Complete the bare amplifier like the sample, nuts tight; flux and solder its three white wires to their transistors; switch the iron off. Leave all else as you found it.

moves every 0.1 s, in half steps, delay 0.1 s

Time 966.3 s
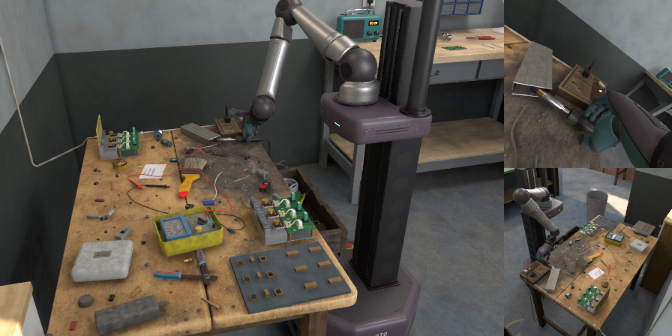C528 R491674651487597519482479596030t515524624i521569626m504569625r487570622l473571609e530556655

R503478497
R502464494t500501500
R502446494t501502500m500499500
R502428494m501498499e534436485
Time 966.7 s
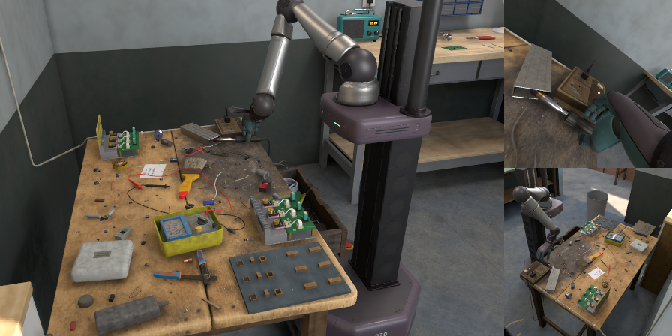C528 R491671650487597519482479596032t514523625i521569626m503571626r487570622l473571609e531554655

R502416494e544426482
R503414497
R503422497
R501440498
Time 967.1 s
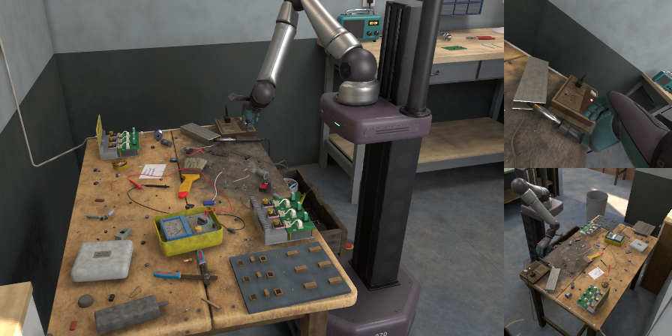C528 R491657650487597519482479596030t515524625i521569626m504569625r487570622l473571609e539541651

R501458498
hold
R501488498
hold
